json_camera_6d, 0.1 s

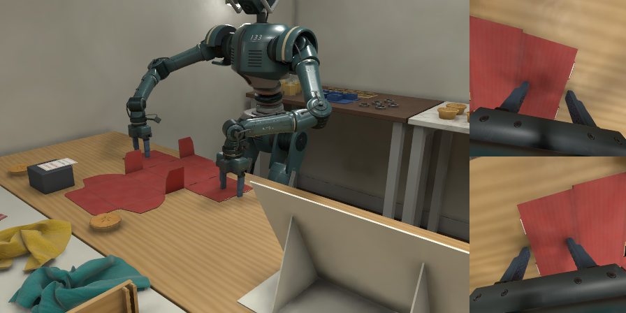R -395 -15 1824, 5 96 28, 69 17 -70, 70. L -11 111 1448, -3 93 36, 70 28 -66, 70. Base. Camera 586, -1 -95 -32
{"right": {"position": [-0.395, -0.015, 1.824], "rotation": [0.719, -0.226, 0.657, 0.694, 0.171, -0.700], "gripper": 0.070}, "left": {"position": [-0.011, 0.111, 1.448], "rotation": [0.717, -0.230, 0.657, 0.696, 0.277, -0.663], "gripper": 0.070}, "base": [0.000, 0.000, 0.000]}

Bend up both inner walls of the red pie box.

{"right": {"position": [-0.394, -0.011, 1.824], "rotation": [0.718, -0.228, 0.658, 0.694, 0.162, -0.701], "gripper": 0.070}, "left": {"position": [-0.013, 0.113, 1.449], "rotation": [0.717, -0.234, 0.656, 0.696, 0.278, -0.662], "gripper": 0.070}, "base": [0.000, 0.000, 0.000]}
